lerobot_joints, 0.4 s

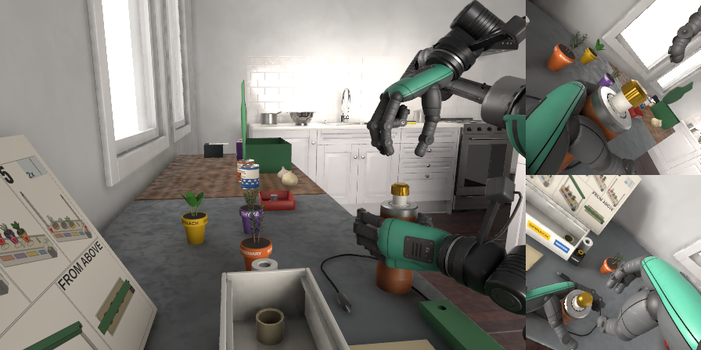R joints 137 59 -92 137 82 -85 76, 425 -122 231, 7 0 -100, 100 5 7, 41, tips 15 19 124, 24 75 125, 6 75 126, -10 40 63, -21 39 57. L joints 24 19 -42 118 54 -27 60, 430 -146 106, -18 -98 -4, -98 18 0, 81, tips 15 6 123, 21 -93 125, 4 -87 126, -12 -90 122, -27 -91 109. Torso joints 164. Base. Camera 683 412 299, -6 -98 -20, -100 6 -1
{"right_j1.pos": 137.5, "right_j2.pos": 59.0, "right_j3.pos": -92.2, "right_j4.pos": 136.7, "right_j5.pos": 82.2, "right_j6.pos": -85.2, "right_j7.pos": 75.6, "right_grip.pos": 43, "right_thumb_x.pos": 14.8, "right_thumb_y.pos": 18.8, "right_thumb_z.pos": 124.5, "right_index_x.pos": 24.0, "right_index_y.pos": 74.7, "right_index_z.pos": 125.1, "right_middle_x.pos": 6.1, "right_middle_y.pos": 75.2, "right_middle_z.pos": 125.6, "right_ring_x.pos": -9.9, "right_ring_y.pos": 40.2, "right_ring_z.pos": 63.0, "right_little_x.pos": -21.3, "right_little_y.pos": 38.7, "right_little_z.pos": 56.8, "left_j1.pos": 24.2, "left_j2.pos": 18.7, "left_j3.pos": -41.6, "left_j4.pos": 118.1, "left_j5.pos": 53.9, "left_j6.pos": -27.5, "left_j7.pos": 60.2, "left_grip.pos": 85, "left_thumb_x.pos": 14.9, "left_thumb_y.pos": 6.1, "left_thumb_z.pos": 122.8, "left_index_x.pos": 21.0, "left_index_y.pos": -93.5, "left_index_z.pos": 125.2, "left_middle_x.pos": 4.1, "left_middle_y.pos": -86.7, "left_middle_z.pos": 125.6, "left_ring_x.pos": -12.5, "left_ring_y.pos": -90.1, "left_ring_z.pos": 122.2, "left_little_x.pos": -27.2, "left_little_y.pos": -90.9, "left_little_z.pos": 108.6, "t1.pos": 164.0, "forward.pos": 0.0, "left.pos": 0.0, "turn_left.pos": 0.0}

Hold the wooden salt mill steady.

{"right_j1.pos": 140.3, "right_j2.pos": 67.8, "right_j3.pos": -87.7, "right_j4.pos": 138.2, "right_j5.pos": 89.3, "right_j6.pos": -88.7, "right_j7.pos": 67.9, "right_grip.pos": 43, "right_thumb_x.pos": 14.9, "right_thumb_y.pos": 18.5, "right_thumb_z.pos": 124.5, "right_index_x.pos": 24.0, "right_index_y.pos": 75.3, "right_index_z.pos": 125.2, "right_middle_x.pos": 6.6, "right_middle_y.pos": 75.6, "right_middle_z.pos": 125.6, "right_ring_x.pos": -9.9, "right_ring_y.pos": 40.7, "right_ring_z.pos": 65.4, "right_little_x.pos": -21.3, "right_little_y.pos": 39.3, "right_little_z.pos": 59.1, "left_j1.pos": 24.3, "left_j2.pos": 20.4, "left_j3.pos": -40.9, "left_j4.pos": 118.9, "left_j5.pos": 55.7, "left_j6.pos": -27.3, "left_j7.pos": 59.9, "left_grip.pos": 85, "left_thumb_x.pos": 14.9, "left_thumb_y.pos": 1.5, "left_thumb_z.pos": 123.9, "left_index_x.pos": 21.0, "left_index_y.pos": -93.2, "left_index_z.pos": 125.3, "left_middle_x.pos": 4.1, "left_middle_y.pos": -93.5, "left_middle_z.pos": 124.9, "left_ring_x.pos": -12.5, "left_ring_y.pos": -93.4, "left_ring_z.pos": 122.0, "left_little_x.pos": -27.4, "left_little_y.pos": -94.5, "left_little_z.pos": 107.0, "t1.pos": 164.3, "forward.pos": 0.0, "left.pos": 0.2, "turn_left.pos": 0.0}
